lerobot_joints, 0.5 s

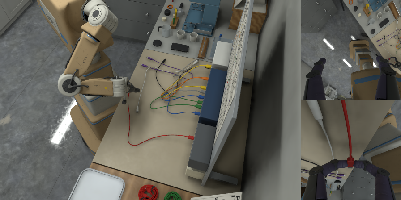R joints -60 12 37 127 -67 -21 -86, 72 -316 38, 33 36 -88, -74 68 0, 10, tips 0 -14 128, 0 12 129. L joints 161 -3 -147 73 -83 82 -140, 357 198 556, 0 0 -100, 0 -100 0, 126, tips 0 75 146, 0 -74 147. Torso joints 579. Base. Camera -298 -1099 1177, 31 48 -82, 82 -57 -3
{"right_j1.pos": -59.7, "right_j2.pos": 11.6, "right_j3.pos": 37.3, "right_j4.pos": 127.1, "right_j5.pos": -67.4, "right_j6.pos": -21.4, "right_j7.pos": -85.6, "right_grip.pos": 8, "right_thumb_x.pos": 0.0, "right_thumb_y.pos": -14.2, "right_thumb_z.pos": 128.0, "right_index_x.pos": 0.0, "right_index_y.pos": 12.2, "right_index_z.pos": 128.7, "left_j1.pos": 160.6, "left_j2.pos": -3.4, "left_j3.pos": -147.2, "left_j4.pos": 72.5, "left_j5.pos": -82.6, "left_j6.pos": 82.1, "left_j7.pos": -140.3, "left_grip.pos": 100, "left_thumb_x.pos": 0.0, "left_thumb_y.pos": 74.5, "left_thumb_z.pos": 146.0, "left_index_x.pos": 0.0, "left_index_y.pos": -74.1, "left_index_z.pos": 146.5, "t1.pos": 579.3, "forward.pos": 0.0, "left.pos": 0.0, "turn_left.pos": 0.0}

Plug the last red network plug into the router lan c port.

{"right_j1.pos": -60.8, "right_j2.pos": 21.4, "right_j3.pos": 54.5, "right_j4.pos": 129.7, "right_j5.pos": -68.9, "right_j6.pos": -12.9, "right_j7.pos": -53.3, "right_grip.pos": 0, "right_thumb_x.pos": 0.0, "right_thumb_y.pos": 1.7, "right_thumb_z.pos": 118.1, "right_index_x.pos": 0.0, "right_index_y.pos": -13.9, "right_index_z.pos": 110.8, "left_j1.pos": 160.6, "left_j2.pos": -3.3, "left_j3.pos": -147.1, "left_j4.pos": 72.6, "left_j5.pos": -82.6, "left_j6.pos": 82.0, "left_j7.pos": -140.4, "left_grip.pos": 100, "left_thumb_x.pos": 0.0, "left_thumb_y.pos": 74.5, "left_thumb_z.pos": 146.0, "left_index_x.pos": 0.0, "left_index_y.pos": -74.1, "left_index_z.pos": 146.5, "t1.pos": 579.3, "forward.pos": 0.0, "left.pos": 0.0, "turn_left.pos": 0.0}
